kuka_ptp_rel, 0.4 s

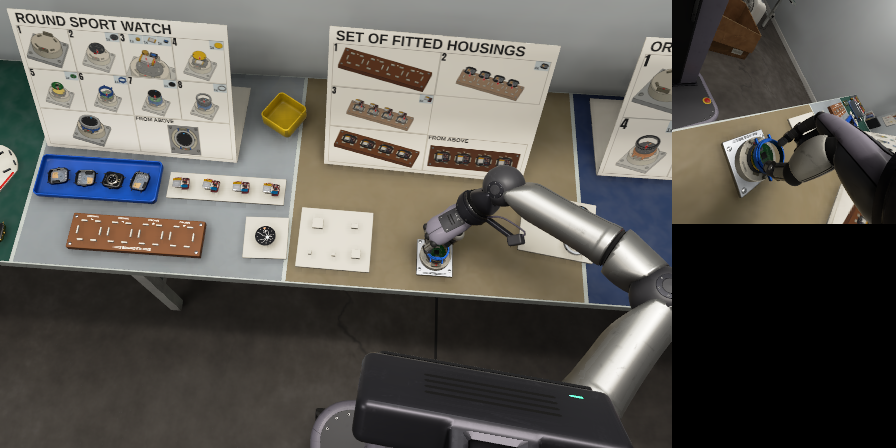R joints 96 51 72 98 -51 -63 -77, 442 -87 64, 0 1 -100, -32 95 1, 16, tips 12 20 104, 12 59 105, 5 38 53, -9 36 47. Torso joints 747. Base. Camera 65 110 1165, 36 0 -93, -3 -100 -1

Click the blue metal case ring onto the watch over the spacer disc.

PTP_REL {A1 -0.09, A2 -0.46, A3 -0.06, A4 -0.66, A5 0.50, A6 -0.58, A7 -0.55}
GRIP(0.8)
